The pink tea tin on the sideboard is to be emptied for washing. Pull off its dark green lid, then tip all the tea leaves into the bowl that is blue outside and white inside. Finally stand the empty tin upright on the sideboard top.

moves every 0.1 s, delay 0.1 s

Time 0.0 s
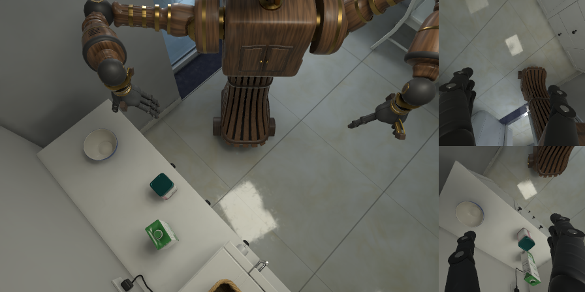C571 R425727359500600500600500498126t500425645i523574647m500574647r477574647e395694436 L634727343500600500400500502126t500576645i523426647m500426647r477426647e654637420

hold
R500497500e500498500 L500497500
R500492500e500492500 L500492500e500492500
R500485500e500485500 L500485500e500485500
R500478501e501473502 L500478501e500480501
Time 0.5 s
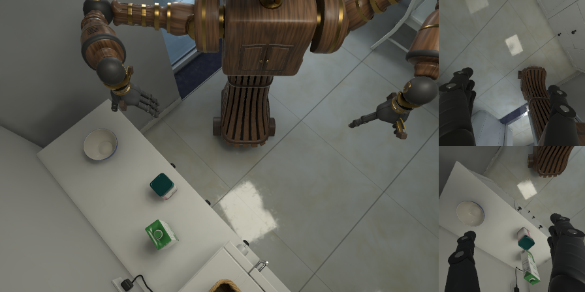C571 R425725359500600500600500498126t500425645i523574647m500574647r477574647e395692436 L634725343500600500400500502126t500576645i523426647m500426647r477426647e654635420

R500473500e504459506 L500473501e498477502
R501474500e504463504 L500474501e498478501
R501478500e501477501 L501478500e500479500
R500480500e500481500 L500480500e501480500
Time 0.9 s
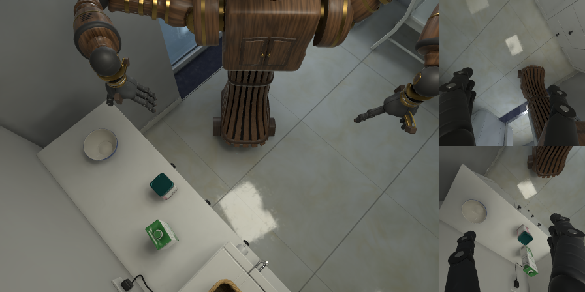C571 R425714359500600500600500498126t500425645i523574647m500574647r477574647e397677438 L634714343500600500400500502126t500576645i523426647m500426647r477426647e653625420

R499481500e500482500 L499481500e500480500
R500481500e500481500 L500481500e500481500
R500480500e500481500 L500480500e500481500
R500480501e500481500 L500480501e500480500
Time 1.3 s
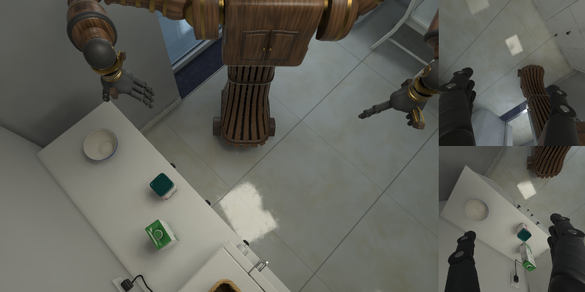C571 R424705359500600500600500498126t500425645i523574647m500574647r477574647e396669438 L634705342500600500400500502126t500576645i523426647m500426647r477426647e654617420

R501484501e498492497 L500484501e502482499
R501491500e495507493 L500491500e503486497
Re497508495
hold
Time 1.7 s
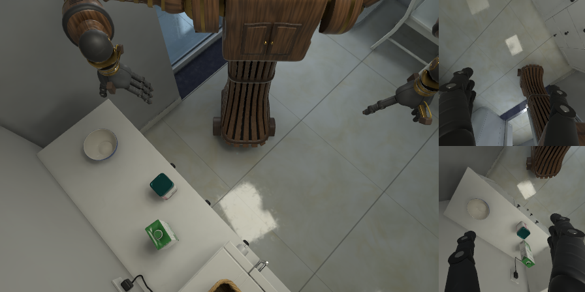C571 R425699359500600500600500498126t500425645i523574647m500574647r477574647e395666436 L634699343500600500400500502126t500576645i523426647m500426647r477426647e654609420

hold
hold
hold
hold
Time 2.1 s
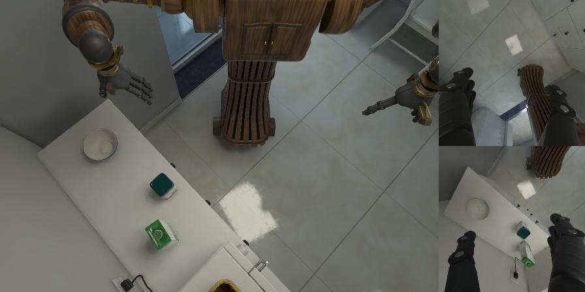C571 R425700359500600500600500498126t500425645i523574647m500574647r477574647e395666436 L634700343500600500400500502126t500576645i523426647m500426647r477426647e654609419

R500502498500501498500
R502505493500504494500
R505509489499506491500
R507513486499509487500
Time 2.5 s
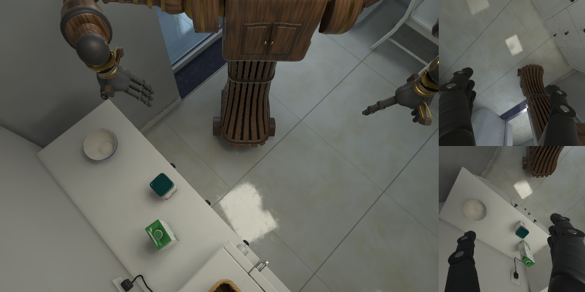C571 R425701357506600500600494494126t500425645i523574647m500574647r477574647e395667435 L634700343500600500400500502126t500576645i523426647m500426647r477426647e654609420

R509517482500511483500e498522491
R510521478501514480500
R510523475502517478500
R510525472503520475500
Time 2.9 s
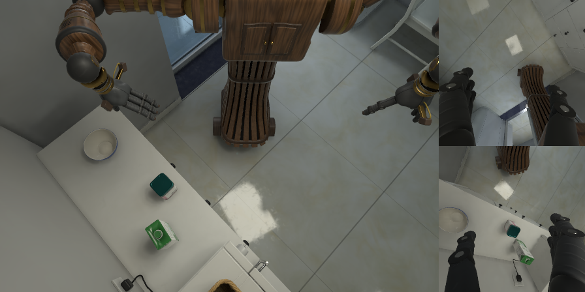C571 R430709349532595497592468475126t500425645i523574647m500574647r477574647e394677432 L634700343500600500400500502126t500576645i523426647m500426647r477426647e654609420

R509528470505523473500
R507531470507525472500
R504534470509526471500
R500537470511528471500
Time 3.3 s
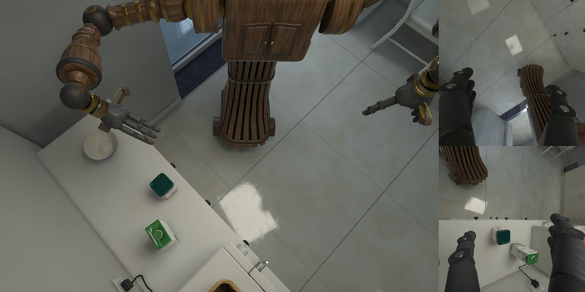C571 R434722336565575487557441444126t500425645i523574647m500574647r477574647e395694428 L634700342500600500400500502126t500576645i523426647m500426647r477426647e654609420

R497541472513529471500
R493545475514529471500
R490548479515528472500
R488550484516527474500
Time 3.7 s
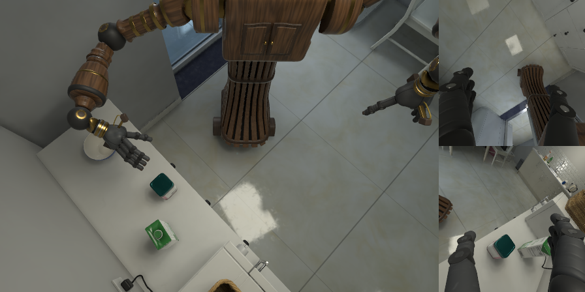C571 R432740323582546466499442418126t500425645i523574647m500574647r477574647e401713427 L634700343500600500400500502126t500576645i523426647m500426647r477426647e654609420

R487552489517525476500
R487551493516523478500
R488549497515521480500
R490545501513519483500
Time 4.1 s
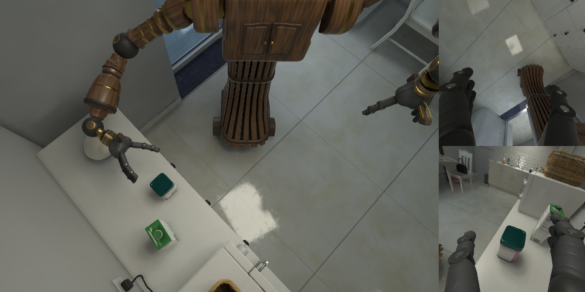C571 R427762319579526445452473417126t500425645i523574647m500574647r477574647e408729429 L634700343500600500400500502126t500576645i523426647m500426647r477426647e654609420

R492539503511516486500
R493531504509512489500
R495522503507508493500
R498512502504504496500
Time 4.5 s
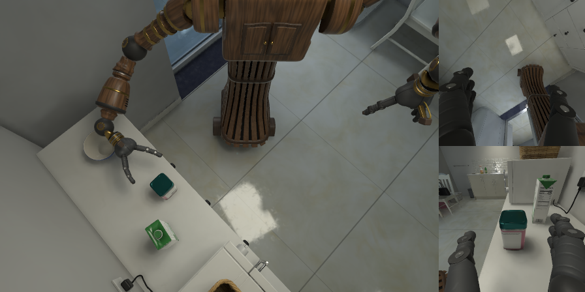C571 R423778320571521432431497427126t500425645i523574647m500574647r477574647e414737433 L634700343500600500400500502126t500576645i523426647m500426647r477426647e654609420

R499504501501502499500
hold
hold
hold
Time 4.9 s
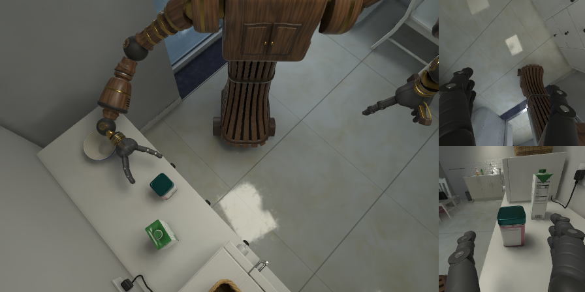C571 R422780320569521431429500429126t500425645i523574647m500574647r477574647e415738434 L634700343500600500400500502126t500576645i523426647m500426647r477426647e654609420

R504505497t500504500i500496500m500496500r500496500
R509512493t500512500i500488500m500488500r500488500
R515521486
R521528480501501501500t500510499i500489499m500489499r500489499
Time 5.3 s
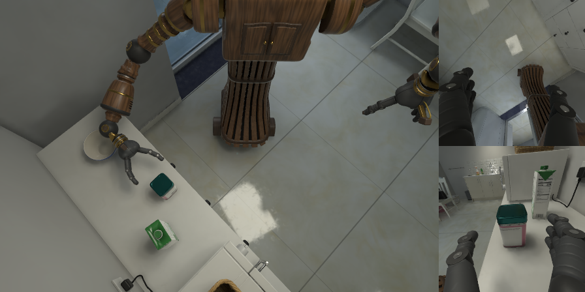C571 R426786317569521431429500429112t500434646i523564647m500564647r477564647e419743430 L634700343500600500400500502126t500576645i523426647m500426647r477426647e654609420

R526530477501501502500t500507499i500490499m500490499r500490499
R526528477t500506500i500489500m500489500r500489500
R521519481500500500500t500506500i500488500m500488500r500488500
R514510486500499499500t500507500i500487500m500487500r500487500
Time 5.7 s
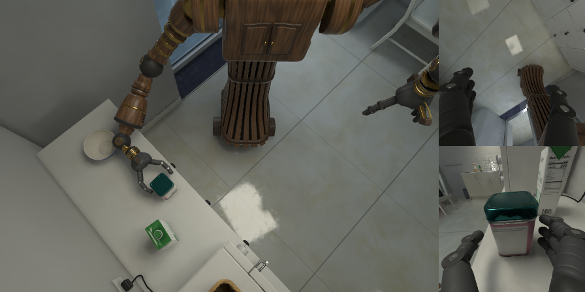C571 R436797308569522431429500430096t500440645i523553646m500553646r477553646e429750421 L634700343500600500400500502126t500576645i523426647m500426647r477426647e654609420

R508504491t500508500i500488500m500488500r500488500
R505502495t500509499i500488500m500488500r500488500
R502501498500500500500t500509499i500495500m500495500r500495500
Rt500510500i500495500m500501500r500501500
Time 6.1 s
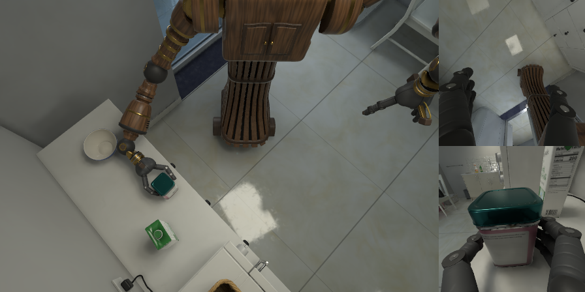C571 R439799304569521431430500429075t500448645i523540647m500540647r477540647e433752415 L634700343500600500400500502126t500576645i523426647m500426647r477426647e654609420

Rt500506500i500496500r500504500
Rt500514500i500491499m500491499r500491499
Rt500530495i500482497m500481497r500481497
Rt500542489i500474494m500474495r500474495
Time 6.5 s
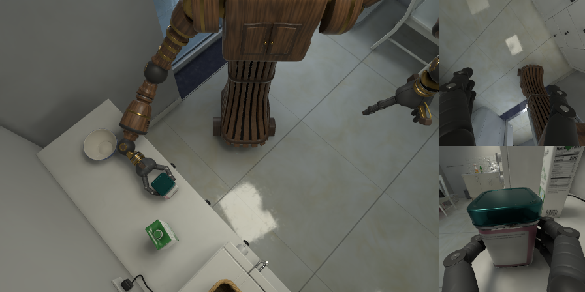C571 R439799304569521431430500429069t500453645i523539647m500540646r477540646e433752415 L634700343500600500400500502126t500576645i523426647m500426647r477426647e654609420

Rt500542489m500477496r500477496
Rt500544487i500473494m500474495r500475495
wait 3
Li500498499r500498499
Li500491496r500491496
Li500483491r500483491
Li500481489r500481489
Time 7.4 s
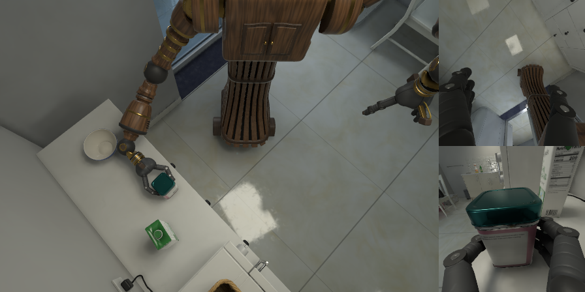C571 R439799304569521431430500429067t500454645i523538646m500538646r477538646e433752415 L634700343500600500400500502126t500576645i523422645m500426647r477422645e654609420

Li500480487r500480487
Li500485489r500485489
Li500492494r500492494
Li500496497r500496497
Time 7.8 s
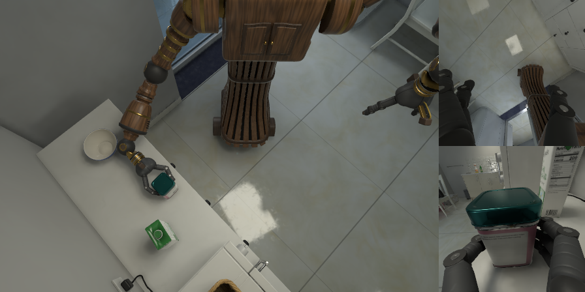C571 R439799304569521431430500429067t500454645i523538646m500538646r477538646e433752415 L634700343500600500400500502126t500576645i523400631m500426647r477400631e654609420

hold
hold
hold
L501501500499501501500
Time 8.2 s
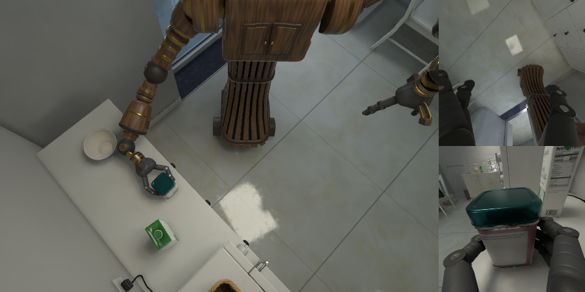C571 R439799304569521431430500429067t500453645i523538646m500538646r477538646e433752415 L634700342500600500400500502126t500576645i523397629m500426647r477397629e654609420

L501502500499503503500
L501503500499504504500
L501504499498505504500
L500505498498506504500
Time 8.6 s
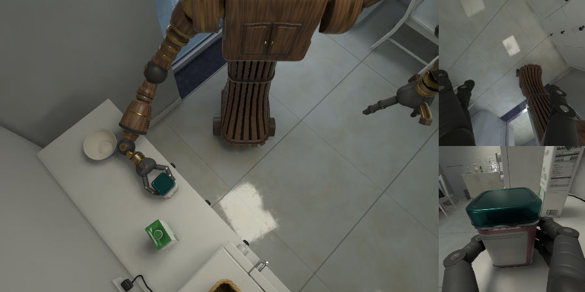C571 R439799304569521431430500429067t500453645i523538646m500538646r477538646e433752415 L634701342495600498400495506126t500576645i523397629m500426647r477397629e658611420

L500506498498506505500
L500507499497507506500
L500508499496508507500
L500509498496508508500
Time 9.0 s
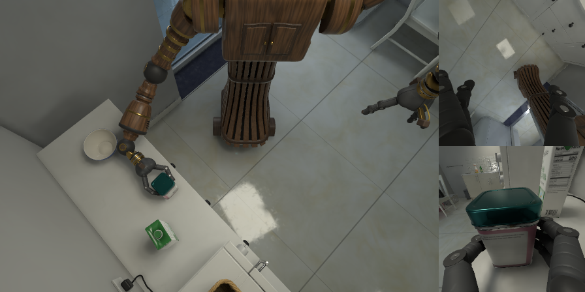C571 R439799304569521431429500429067t500453645i523538646m500538646r477538646e433752415 L634704341487599495402488517126t500576645i523397629m500426647r477397629e665618421

R501499500 L499510498495509508500
L498510497494510508500
L496510497494510509500
L495511496493510509500
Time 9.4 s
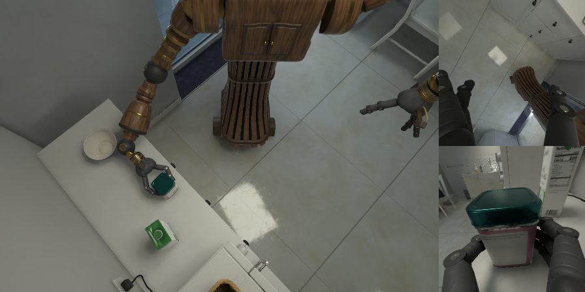C571 R439799304569521431430500429067t500453645i523538646m500538646r477538646e433752415 L633708340473596491408478532126t500576645i523397629m500426647r477397629e676630423

L494511496492510509500
R500499501 L492511496492510509500
L491510497492510508500
R500499501 L490510496491510508500
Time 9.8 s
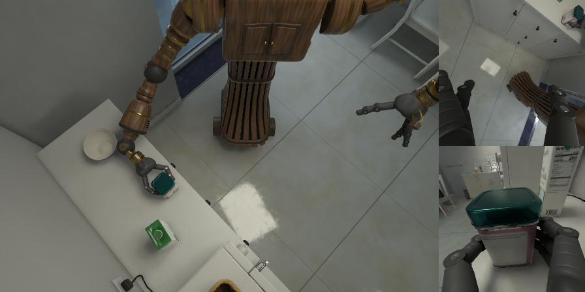C571 R439799305569521431429500429067t500453645i523538646m500538646r477538646e433752415 L629713338458590485418470549126t500576645i523397629m500426647r477397629e685647425

R500500499 L489509494490509508500
R501500498 L490509493490509508500
L490509493491508508500
L488508494491508508500e504544498
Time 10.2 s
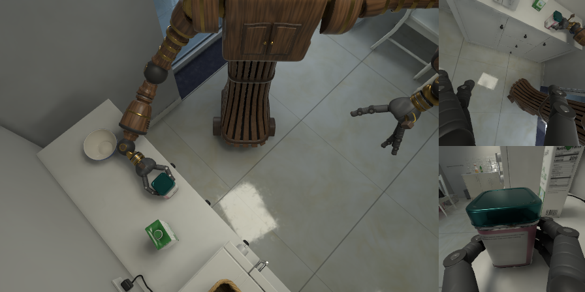C571 R439799304569521431430500429067t500453645i523538646m500538646r477538646e433752414 L624718334444580479431469566126t500576645i523397629m500426647r477397629e691671425

L486506495491507507500
L486504495491507506500e501519500
R499499501e499500502 L487504496491506506500e499523499
Re499502502 L488504496492505505500
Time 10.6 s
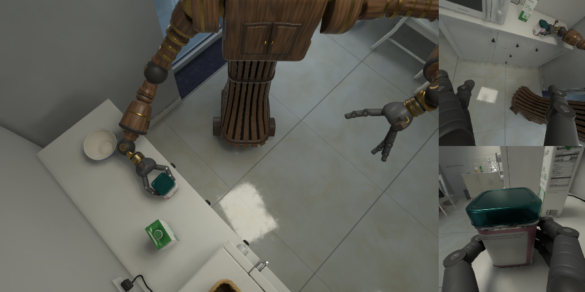C571 R439799304569521431430500429067t500453645i523538646m500538646r477538646e433751414 L618719332435572476441472576126t500576645i523397629m500426647r477397629e692681425

L489503496493504505500
L491501496494504504500
L492501497495503503500
L494501499496502503500
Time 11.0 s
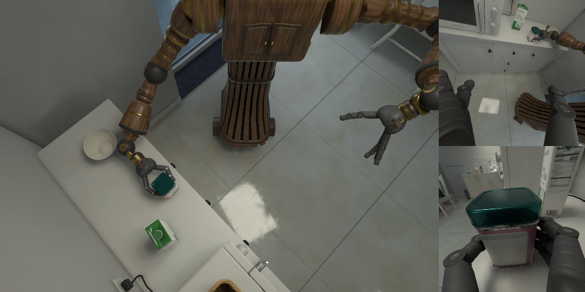C571 R439799304570521431430500429067t500453645i523538646m500538646r477538646e433752415 L614721331428565473448476582126t500576645i523397629m500426647r477397629e691695424

R500499500 L495501499496502502500
R499499500 L495500499
L497500499499501501500
R500499501
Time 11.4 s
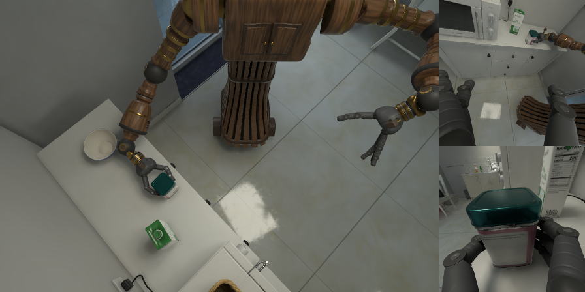C571 R439799304569521431429500429067t500453645i523538646m500538646r477538646e433752415 L611721330426561472451478584126t500576645i523397629m500426647r477397629e689701423

hold
hold
hold
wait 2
L502499501
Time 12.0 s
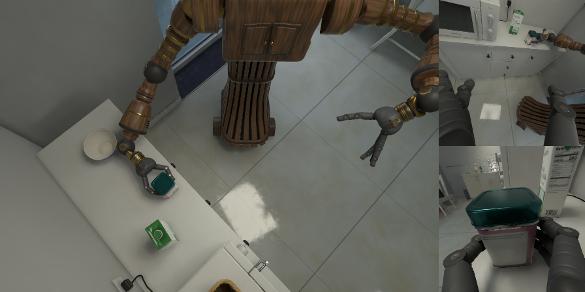C571 R439799304569521431429500429067t500453645i523538646m500538646r477538646e433752415 L611721330426561473451478584126t500576645i523397629m500426647r477397629e689701423

R501499500
hold
L499499501
hold
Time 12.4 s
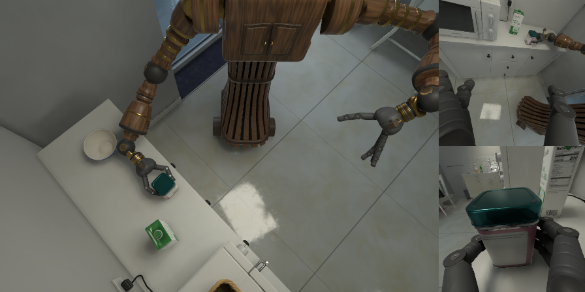C571 R439799304569521431429500429067t500453645i523538646m500538646r477538646e433752415 L612721330426561473451478584126t500576645i523397629m500426647r477397629e690699423

R500499500 L500499502t500498500m500503500
R501497498 L498503500499500501500t500494502m500510503
R502493497499498500500 L494508498498500502500t500499500m500501500
R505484498499493500500 L486515496496502503500t500493502i500501501m500511503r500501501
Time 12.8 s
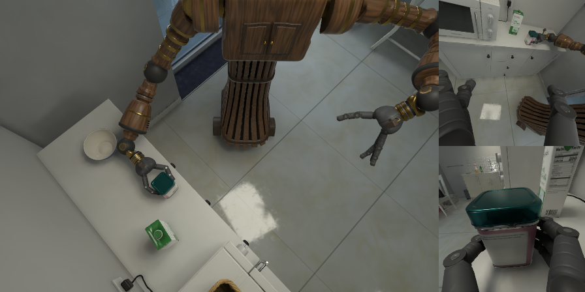C571 R439798304569521431430500429067t500453645i523538646m500538646r477538646e433752415 L611721330426561472451479584126t500574645i523397629m500429647r477397629e690698424

R510475499499488500500 L477520495494503504500t500500499i500500499m500497499r500500499
R520479500499485500500 L471524493493503505500t500494502i500501501m500510502r500501501
R530488500499483500500 L468525493493503505500t500503499i500500499m500495498r500500499
R540497500500482500500 L467525492493503504500i500497497r500497497
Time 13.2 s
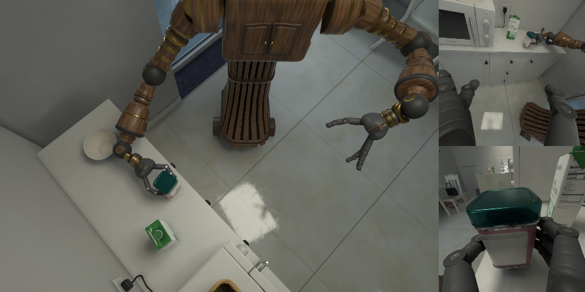C571 R444791304579520443442499419067t500453645i523538646m500538646r477538646e433750410 L602729328421554470455482588119t500570646i523399631m500433648r477399631e681723420

R547501501501483500500 L466524492493503504500i500497498m500493498r500497498
R551502501501485500500 L466523492493502504500t500502499
R551502500501486500500 L465523491494502503500
R550500500501485500500 L464522491494502502500i500499499r500499499
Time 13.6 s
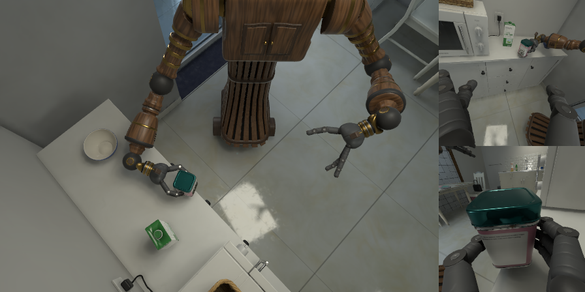C571 R465791304591520464464499407067t500453645i523538646m500538646r477538646e441751400 L587740324416545468460489591125t500573646i523398630m500430647r477398630e659749418

R550497500500485500500 L464520491494502503500
R551495500500485500500 L465520491495502503500
R551493501500485500500 L465520492496502502500
R551492501500485500500 L467518493496501501500
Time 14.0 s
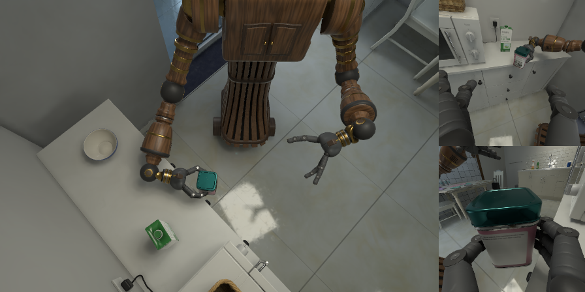C571 R487790304597521486485500401067t500453645i523538646m500538646r477538646e453752391 L571750320413538468463495593126t500573645i523397629m500429647r477397629e633764416

R552492502500485500500 L472515494496501501500
R552491503500485500500 L480510495
R551490503500486500500 L488506497498500500500
R551490504500487500500 L494503499
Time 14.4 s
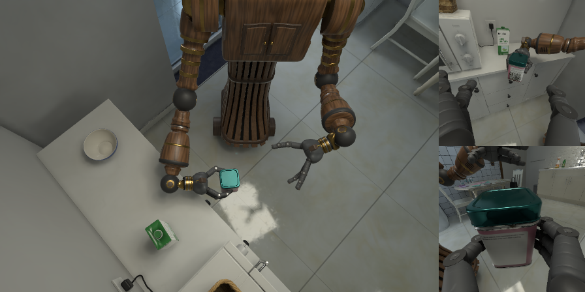C571 R509787305598520508508500400067t500453645i523538646m500538646r477538646e467750381 L559756317412535468465499594126t500573645i523397629m500429647r477397629e615768415

R551490506500487500500
R546490507500488501500 L500499502
R539489507499490501500
R529492504499493500500 L500499501
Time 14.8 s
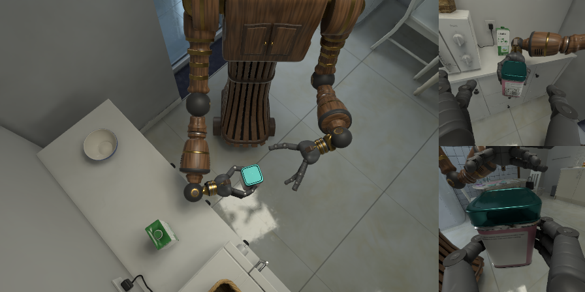C571 R531783308594521527527501404067t500453645i523538646m500538646r477538646e480745374 L557757316412534467465500594126t500573645i523397629m500429647r477397629e612768416

R519495502500495500500 L501500499
R509498500
hold
hold
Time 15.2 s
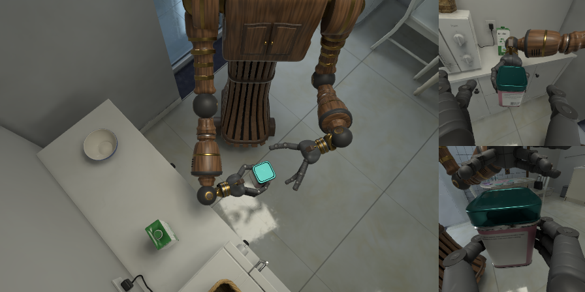C571 R540781309592521534535500406067t500453645i523538646m500538646r477538646e486742371 L557757316412535467465500594126t500573645i523397629m500429647r477397629e613768416

R499498501
hold
hold
L499499500
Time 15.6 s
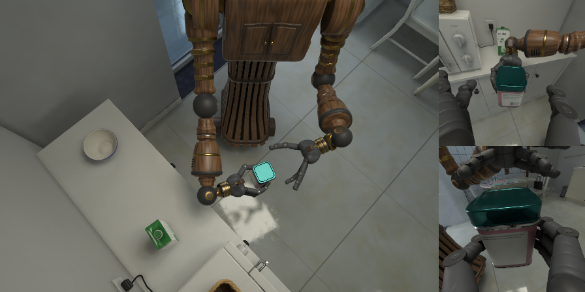C571 R540781309592521534535500406067t500453645i523538646m500538646r477538646e486742371 L557757316412535467465500594126t500573645i523397629m500429647r477397629e613768416

L497501500t500494500m500506500
L493505499t500488500m500511500
L486509496m500511499
L477513492t500491499m500510499
